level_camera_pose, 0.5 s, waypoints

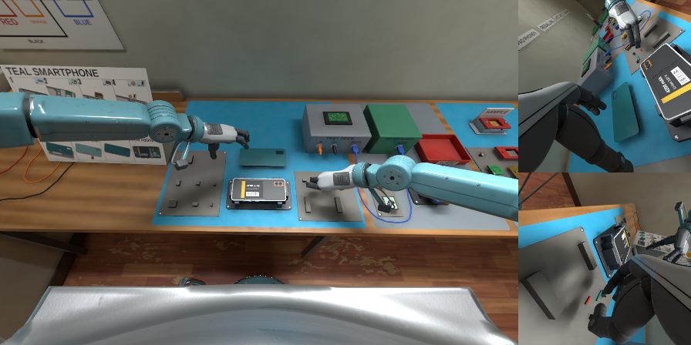R 193 559 307, -6 89 45, -100 -3 -6, 10, tips 18 29 106, 17 65 108, 7 44 74. L -89 485 383, 7 97 23, -94 14 -32, 88, tips 15 5 125, 21 -98 126, 4 -98 125. Base. Head 0 58. Camera 587, 0 85 53, 100 0 0
R548640327494589545400497494010t500500500i500500500m500500500 L478621346507597523406514468088t500500500i500500500m500500500 B500500500 E500500

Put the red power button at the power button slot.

R548645327495566575400497496010m500500499 L478621346507597523406514468087 E500499
